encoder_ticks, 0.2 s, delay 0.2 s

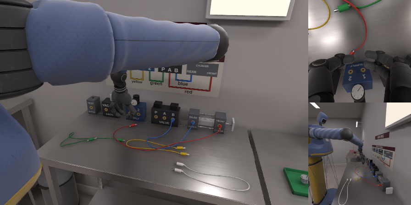R joints 85 35 -101 105 -70 -20 80, 777 -123 80, 24 4 -97, 20 98 9, 23, tips 0 -23 159, 15 22 160, -15 22 160. Torso joints 880. Base. Camera -143 -530 636, 88 23 -43, 25 -97 1
3009,2446,895,3239,1256,1820,2954,23,0,-23,159,15,22,160,-15,22,160,880,0,0,2048

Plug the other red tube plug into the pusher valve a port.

3021,2392,857,3076,1222,1998,3024,23,0,-24,159,15,22,160,-15,22,160,879,0,0,2048
